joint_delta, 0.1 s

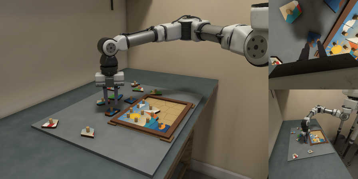R joints 42 96 -98 100 94 -81 -68, 749 67 66, -1 0 -100, -82 -58 0, 28. Torso joints 632. Base. Camera 294 650 390, 48 -81 -35, -86 -50 -1

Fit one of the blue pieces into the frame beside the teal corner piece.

R498495496496493504499500
